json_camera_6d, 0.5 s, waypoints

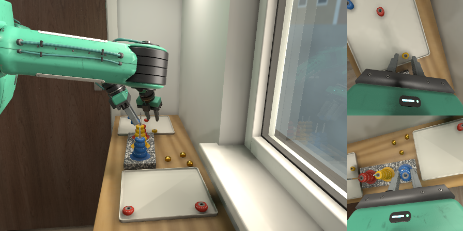R -141 16 1053, 47 83 32, 10 31 -95, 30. L -102 11 1393, 13 75 65, 93 12 -33, 37. Base. Camera 516, 2 -95 -30
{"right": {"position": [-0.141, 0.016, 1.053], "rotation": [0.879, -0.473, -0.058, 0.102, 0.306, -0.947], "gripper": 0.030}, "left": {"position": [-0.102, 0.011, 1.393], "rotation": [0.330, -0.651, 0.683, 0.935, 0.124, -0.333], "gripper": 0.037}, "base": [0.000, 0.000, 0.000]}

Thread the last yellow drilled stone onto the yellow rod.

{"right": {"position": [-0.147, 0.015, 1.060], "rotation": [0.880, -0.472, -0.059, 0.100, 0.304, -0.947], "gripper": 0.020}, "left": {"position": [-0.094, 0.021, 1.401], "rotation": [0.308, -0.653, 0.691, 0.943, 0.115, -0.312], "gripper": 0.037}, "base": [0.000, 0.000, 0.000]}
